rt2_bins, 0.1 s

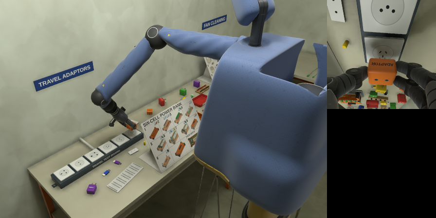R 791 -5 114, 1 -55 -84, 100 1 0, 43, tips 0 -33 176, 15 33 178, -15 33 178. Base. Camera -358 866 1134, 59 -60 -54, -72 -69 -1

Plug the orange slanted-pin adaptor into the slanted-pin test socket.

0 129 128 126 128 128 128 208 128 128 128 128 128 128 128 128 128 128 128 128
